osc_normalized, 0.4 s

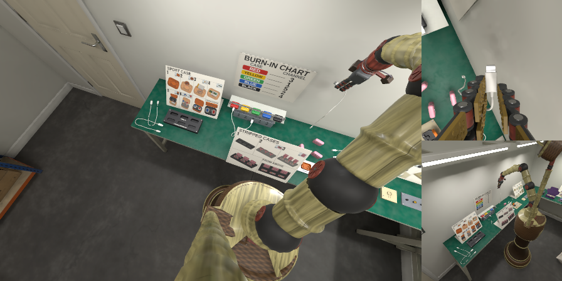R 761 -209 458, 35 -10 -93, 88 -32 36, 15. Base. Camera 33 209 1093, 33 13 -93, 35 -94 0

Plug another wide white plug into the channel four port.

[-0.080, 0.017, 0.006, -0.003, 0.016, 0.000, 0.89, 0.000, 0.000, 0.000]
